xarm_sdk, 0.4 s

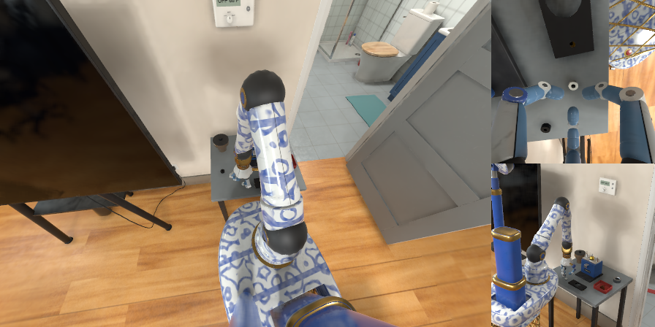R 398 -2 703, 0 0 -100, -60 80 0, 31, tips 0 -24 133, 20 12 133, -20 12 133. Base. Camera 7 127 1477, 52 -19 -83, -34 -94 0
arm.set_servo_cartesian([398.1, -2.4, 703.3, 179.7, 0.0, -143.2])
arm.set_gripper_position(184)
arm.move_thumb(0.0, -23.5, 132.7)
arm.move_index(20.2, 11.5, 132.7)
arm.move_middle(-20.2, 11.8, 132.6)
base.move(0.0, 0.0, 0.0)

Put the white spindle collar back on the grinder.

arm.set_servo_cartesian([397.2, -2.1, 700.0, 180.0, -0.1, -142.2])
arm.set_gripper_position(186)
arm.move_index(20.4, 11.7, 132.8)
arm.move_middle(-19.9, 11.6, 132.9)
base.move(-0.1, 0.1, 0.0)
